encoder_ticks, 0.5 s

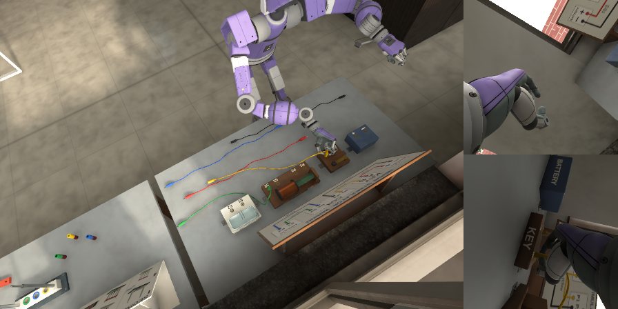R joints 78 22 -62 83 -12 -47 -4, 708 -84 42, 76 -49 -43, 56 83 3, 0, tips 15 36 105, 18 57 108, 7 45 62, -10 43 55. L joints 58 75 -17 128 26 -66 35, 551 370 245, 50 40 -77, -87 16 -47, 14, tips 17 -27 107, 18 -67 108, 6 -44 74, -10 -40 66. Torso joints 357. Base. Camera 1036 -616 1158, -45 12 -88, 46 88 -12
2940,2297,1342,2987,1916,1508,2004,0,15,36,105,18,57,108,7,45,62,-10,43,55,2713,2903,1849,3509,2344,1294,2443,14,17,-27,107,18,-67,108,6,-44,74,-10,-40,66,357,0,0,2048

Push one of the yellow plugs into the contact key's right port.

2949,2300,1341,2998,1936,1490,1989,0,22,62,86,25,31,87,7,45,62,-10,43,55,2713,2905,1851,3510,2345,1294,2444,14,17,-26,107,18,-67,108,6,-44,74,-10,-40,65,357,0,0,2048
